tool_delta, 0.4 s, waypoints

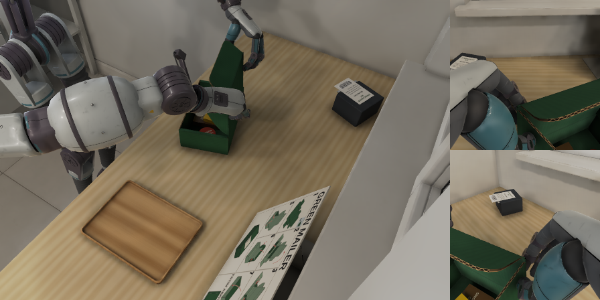R 18 734 737, 0 86 51, 100 2 -4, 10, tips 21 48 148, 30 77 152, 6 79 152. L 62 737 947, -20 86 -47, -94 -3 35, 23, tips 21 -40 150, 30 -82 153, 6 -85 153. Base. Camera 928, 2 78 63, 100 -2 0

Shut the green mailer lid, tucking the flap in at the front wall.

R492465525487500493515t501486504i500506502m500505502 L491534527513499507488t501497501i500506500m500505501 B500500500
